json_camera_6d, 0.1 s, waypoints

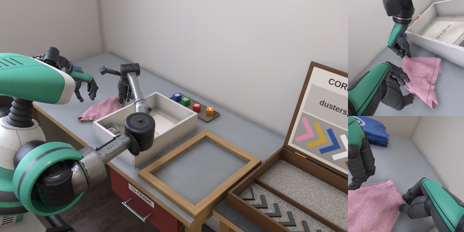R -222 -72 1569, -19 82 54, -7 -56 83, 2, tips 16 36 125, 22 54 127, 3 53 127, -12 47 122, -28 49 109. L -358 -75 1515, 2 86 52, -87 27 -42, 28, tips 14 -25 124, 21 -68 126, 4 -68 126, -12 -69 122, -28 -70 109. Base. Camera 873, 2 -83 -56
{"right": {"position": [-0.222, -0.072, 1.569], "rotation": [-0.980, -0.117, -0.159, -0.068, -0.561, 0.825], "gripper": 0.002, "thumb": [0.016, 0.036, 0.125], "index": [0.022, 0.054, 0.127], "middle": [0.003, 0.053, 0.127], "ring": [-0.012, 0.047, 0.122], "little": [-0.028, 0.049, 0.109]}, "left": {"position": [-0.358, -0.075, 1.515], "rotation": [0.498, 0.441, -0.747, -0.867, 0.272, -0.418], "gripper": 0.028, "thumb": [0.014, -0.025, 0.124], "index": [0.021, -0.068, 0.126], "middle": [0.004, -0.068, 0.126], "ring": [-0.012, -0.069, 0.122], "little": [-0.028, -0.070, 0.109]}, "base": [0.000, 0.000, 0.000]}

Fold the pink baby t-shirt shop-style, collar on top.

{"right": {"position": [-0.220, -0.067, 1.577], "rotation": [-0.983, -0.113, -0.147, -0.059, -0.561, 0.826], "gripper": 0.000, "thumb": [0.021, 0.079, 0.102], "index": [0.018, 0.027, 0.114], "middle": [0.005, 0.038, 0.119], "ring": [-0.012, 0.048, 0.122], "little": [-0.028, 0.049, 0.109]}, "left": {"position": [-0.365, -0.051, 1.502], "rotation": [0.498, 0.451, -0.740, -0.867, 0.270, -0.419], "gripper": 0.028, "thumb": [0.015, -0.026, 0.125], "index": [0.021, -0.068, 0.125], "middle": [0.004, -0.069, 0.126], "ring": [-0.012, -0.069, 0.122], "little": [-0.027, -0.071, 0.109]}, "base": [0.000, -0.001, 0.000]}
